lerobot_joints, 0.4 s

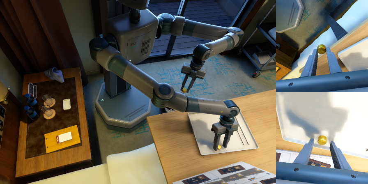R joints 89 -11 -92 41 63 -80 74, 840 71 808, 44 -16 -88, 35 94 0, 50. L joints 95 42 -80 133 92 -85 38, 473 113 891, 15 -21 -97, 81 58 0, 26. Torso joints 545. Base. Camera 764 -551 1769, -41 38 -83, 58 81 9
{"right_j1.pos": 88.7, "right_j2.pos": -10.5, "right_j3.pos": -91.5, "right_j4.pos": 40.6, "right_j5.pos": 63.1, "right_j6.pos": -79.7, "right_j7.pos": 74.2, "right_grip.pos": 39, "left_j1.pos": 94.7, "left_j2.pos": 41.7, "left_j3.pos": -79.9, "left_j4.pos": 132.9, "left_j5.pos": 92.2, "left_j6.pos": -85.4, "left_j7.pos": 37.5, "left_grip.pos": 21, "t1.pos": 545.3, "forward.pos": 0.0, "left.pos": 0.0, "turn_left.pos": 0.0}

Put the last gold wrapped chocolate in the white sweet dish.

{"right_j1.pos": 88.6, "right_j2.pos": -9.8, "right_j3.pos": -91.4, "right_j4.pos": 41.8, "right_j5.pos": 63.0, "right_j6.pos": -79.3, "right_j7.pos": 74.4, "right_grip.pos": 24, "left_j1.pos": 94.7, "left_j2.pos": 41.5, "left_j3.pos": -79.9, "left_j4.pos": 132.9, "left_j5.pos": 92.1, "left_j6.pos": -85.4, "left_j7.pos": 37.6, "left_grip.pos": 19, "t1.pos": 545.4, "forward.pos": 0.0, "left.pos": 0.0, "turn_left.pos": 0.0}
